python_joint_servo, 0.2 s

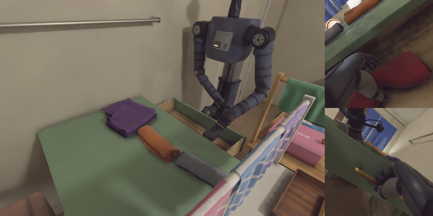R joints -3 -1 -89 55 -88 -82 126, 257 82 704, 69 9 -72, 72 2 69, 0, tips 16 40 123, 21 50 125, 5 45 122, -11 48 119, -28 54 109. L joints -7 17 -11 86 21 -32 5, 466 225 699, 10 -15 -98, -99 7 -11, 78, tips 15 -1 124, 21 -93 125, 4 -93 125, -13 -93 122, -27 -95 107. Torso joints 789. Base. Camera 1198 646 1441, -56 -64 -53, -76 65 3
right.servo_j([-0.052, -0.021, -1.552, 0.961, -1.538, -1.431, 2.201])
right.gripper.move(0.000)
right.move_thumb(0.016, 0.040, 0.123)
right.move_index(0.021, 0.050, 0.125)
right.move_middle(0.005, 0.045, 0.122)
right.move_ring(-0.011, 0.048, 0.119)
right.move_little(-0.028, 0.054, 0.109)
left.servo_j([-0.119, 0.303, -0.196, 1.494, 0.359, -0.557, 0.090])
left.gripper.move(0.078)
left.move_thumb(0.015, -0.001, 0.124)
left.move_index(0.021, -0.093, 0.125)
left.move_middle(0.004, -0.093, 0.125)
left.move_ring(-0.013, -0.093, 0.122)
left.move_little(-0.027, -0.095, 0.107)
torso.move(0.789)
base.move(0.000, 0.000, 0.000)

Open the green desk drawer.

right.servo_j([-0.055, -0.025, -1.551, 0.958, -1.539, -1.437, 2.204])
right.move_thumb(0.020, 0.071, 0.108)
right.move_index(0.019, 0.030, 0.115)
right.move_middle(0.005, 0.041, 0.120)
right.move_ring(-0.011, 0.046, 0.119)
right.move_little(-0.026, 0.049, 0.107)
left.servo_j([-0.146, 0.309, -0.182, 1.555, 0.349, -0.573, 0.100])
left.move_thumb(0.015, 0.000, 0.124)
left.move_index(0.021, -0.094, 0.125)
left.move_middle(0.004, -0.094, 0.125)
base.move(0.000, 0.000, -0.001)
